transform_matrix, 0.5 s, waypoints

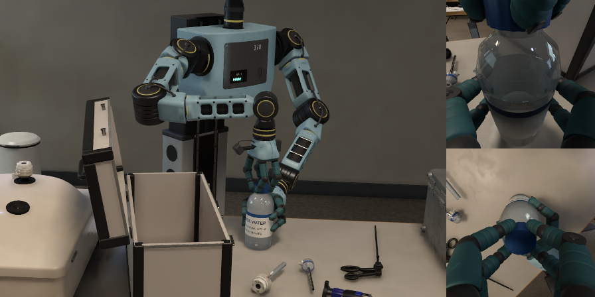R 453 -275 173, 0 0 -100, -98 22 0, 11, tips 19 -13 129, 19 14 130, -19 18 130, -19 -18 130. L 454 -279 79, 37 -89 -27, -92 -39 0, 61, tips 18 37 131, 19 -41 131, -19 -42 131, -19 39 131. Camera 1713 -1666 824, -68 67 -28, 69 72 4
right matrix: -0.222 -0.975 -0.003 0.453 -0.975 0.222 -0.003 -0.275 0.004 0.003 -1.000 0.173; gripper: 0.011; thumb: 0.019 -0.013 0.129; index: 0.019 0.014 0.130; middle: -0.019 0.018 0.130; ring: -0.019 -0.018 0.130
left matrix: 0.108 -0.922 0.371 0.454 -0.250 -0.386 -0.888 -0.279 0.962 0.003 -0.272 0.079; gripper: 0.061; thumb: 0.018 0.037 0.131; index: 0.019 -0.041 0.131; middle: -0.019 -0.042 0.131; ring: -0.019 0.039 0.131

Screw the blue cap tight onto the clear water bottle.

right matrix: -0.667 -0.745 0.001 0.454 -0.745 0.667 0.002 -0.275 -0.002 0.000 -1.000 0.171; gripper: 0.000; thumb: 0.018 0.013 0.115; index: 0.020 -0.026 0.099; middle: -0.018 -0.025 0.099; ring: -0.018 0.025 0.098
left matrix: 0.104 -0.922 0.372 0.454 -0.248 -0.386 -0.888 -0.280 0.963 0.000 -0.269 0.079; gripper: 0.047; thumb: 0.019 0.004 0.122; index: 0.020 0.011 0.110; middle: -0.018 0.011 0.110; ring: -0.018 -0.012 0.109
